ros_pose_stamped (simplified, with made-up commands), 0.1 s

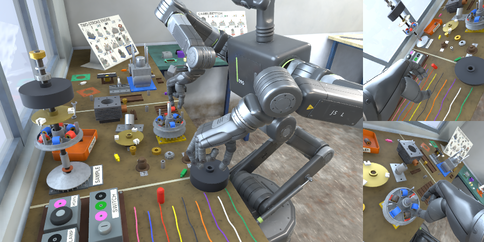R 408 -34 126, 0 0 -100, 24 -97 0, 12, tips 15 28 124, 15 66 126, 7 43 73, -10 41 66, -21 39 60. L 506 368 176, 0 0 -100, -77 64 0, 34, tips 15 -22 125, 24 -71 126, 6 -71 125, -10 -41 66, -21 -39 60. Base. Camera 779 758 555, -39 -78 -50, -90 44 1
right_pose: {position: {x: 0.4084, y: -0.0340, z: 0.1260}, orientation: {x: -0.992, y: -0.123, z: -0.001, w: 0.001}}
right_gripper: {position: 0.0115}
right_thumb: {thumb_x: 0.0148, thumb_y: 0.0279, thumb_z: 0.1243}
right_index: {index_x: 0.0151, index_y: 0.0658, index_z: 0.1257}
right_middle: {middle_x: 0.0065, middle_y: 0.0430, middle_z: 0.0734}
right_ring: {ring_x: -0.0098, ring_y: 0.0405, ring_z: 0.0656}
right_little: {little_x: -0.0215, little_y: 0.0391, little_z: 0.0598}
left_pose: {position: {x: 0.5064, y: 0.3685, z: 0.1758}, orientation: {x: -0.424, y: 0.906, z: 0.000, w: 0.002}}
left_gripper: {position: 0.0338}
left_thumb: {thumb_x: 0.0149, thumb_y: -0.0222, thumb_z: 0.1247}
left_index: {index_x: 0.0243, index_y: -0.0712, index_z: 0.1256}
left_middle: {middle_x: 0.0057, middle_y: -0.0708, middle_z: 0.1249}
left_ring: {ring_x: -0.0095, ring_y: -0.0406, ring_z: 0.0664}
left_little: {little_x: -0.0209, little_y: -0.0387, little_z: 0.0599}
base: {forward: 0.0000, left: 0.0000, turn_left: 0.000}

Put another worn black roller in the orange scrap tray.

right_pose: {position: {x: 0.4082, y: -0.0209, z: 0.1243}, orientation: {x: -0.997, y: 0.082, z: -0.001, w: 0.001}}
right_thumb: {thumb_x: 0.0149, thumb_y: 0.0278, thumb_z: 0.1243}
right_index: {index_x: 0.0150, index_y: 0.0655, index_z: 0.1256}
right_middle: {middle_x: 0.0065, middle_y: 0.0432, middle_z: 0.0736}
right_ring: {ring_x: -0.0098, ring_y: 0.0406, ring_z: 0.0655}
right_little: {little_x: -0.0211, little_y: 0.0391, little_z: 0.0593}
left_pose: {position: {x: 0.5063, y: 0.3684, z: 0.1753}, orientation: {x: -0.423, y: 0.906, z: 0.000, w: 0.001}}
left_thumb: {thumb_x: 0.0146, thumb_y: -0.0220, thumb_z: 0.1247}
left_index: {index_x: 0.0242, index_y: -0.0705, index_z: 0.1256}
left_middle: {middle_x: 0.0057, middle_y: -0.0704, middle_z: 0.1249}
left_ring: {ring_x: -0.0096, ring_y: -0.0406, ring_z: 0.0655}
left_little: {little_x: -0.0207, little_y: -0.0386, little_z: 0.0600}
